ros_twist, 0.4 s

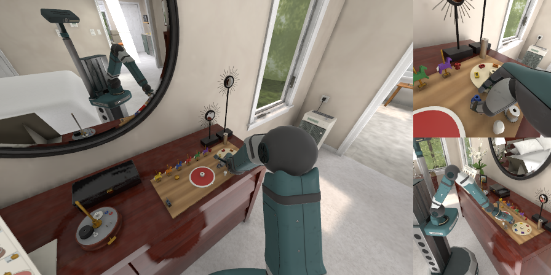R 624 99 32, 27 48 -84, 87 -49 0, 13, tips 15 27 125, 15 67 126, 6 43 74. Base. Camera 27 173 675, 80 0 -60, 0 -100 0

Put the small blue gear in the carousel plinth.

twist: {linear: {x: 0.002, y: 0.003, z: -0.002}, angular: {x: 0.00, y: 0.00, z: 0.00}}
gripper: {position: 0.004}
thumb: {thumb_x: 0.000, thumb_y: 0.016, thumb_z: 0.000}
index: {index_x: 0.000, index_y: -0.017, index_z: 0.000}
middle: {middle_x: 0.000, middle_y: 0.000, middle_z: 0.000}
cmd_vel: {linear: {x: 0.000, y: 0.000}, angular: {z: 0.000}}
